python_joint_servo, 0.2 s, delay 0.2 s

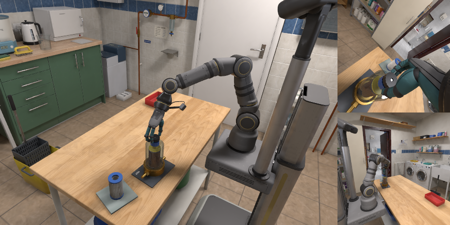R joints -8 15 36 99 23 45 -58, 354 357 1011, 0 -1 -100, 7 100 -1, 45, tips 13 10 105, 18 68 105, 3 68 105. Torso joints 510. Base. Camera -34 975 1558, 41 -76 -50, -86 -50 6
arm.servo_j([-0.145, 0.261, 0.632, 1.719, 0.409, 0.779, -1.011])
arm.gripper.move(0.045)
arm.move_thumb(0.013, 0.010, 0.105)
arm.move_index(0.018, 0.068, 0.105)
arm.move_middle(0.003, 0.068, 0.105)
torso.move(0.510)
base.move(0.000, 0.000, 0.000)

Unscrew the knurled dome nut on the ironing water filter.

arm.servo_j([-0.478, 0.095, 0.435, 1.878, -0.280, 0.559, 0.365])
arm.gripper.move(0.046)
arm.move_index(0.017, 0.068, 0.105)
